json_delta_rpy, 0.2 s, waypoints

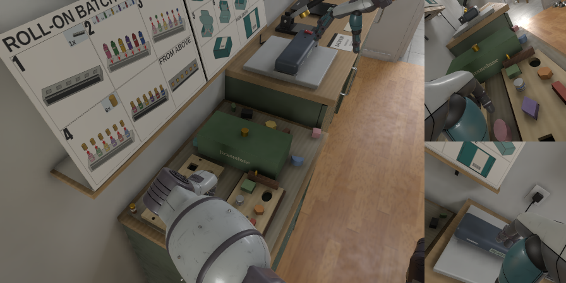R 631 -346 283, 4 0 -100, 100 -2 4, 119, tips 21 -14 152, 30 130 154, 6 130 155. L 676 345 54, 1 -4 -100, -28 96 -4, 39, tips 22 -17 153, 21 -99 154, 9 -54 93. Camera 357 695 783, 45 -55 -70, -79 -62 -2

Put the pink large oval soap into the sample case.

{"right": {"position": {"x": 0.3, "y": 0.4, "z": 0.1}, "thumb": {"thumb_x": -0.1, "thumb_y": 0.1, "thumb_z": 0.0}, "index": {"index_x": 0.0, "index_y": -0.1, "index_z": 0.0}, "middle": {"middle_x": -0.1, "middle_y": -0.1, "middle_z": 0.0}}, "left": {"position": {"x": 0.1, "y": 0.0, "z": -13.0}, "rotation": {"roll": 0.0, "pitch": -0.1, "yaw": 0.0}, "grip": 0.27, "thumb": {"thumb_x": 0.0, "thumb_y": -5.0, "thumb_z": 0.0}, "index": {"index_x": 1.0, "index_y": 5.0, "index_z": 0.0}, "middle": {"middle_x": 0.0, "middle_y": 0.0, "middle_z": 0.1}}}
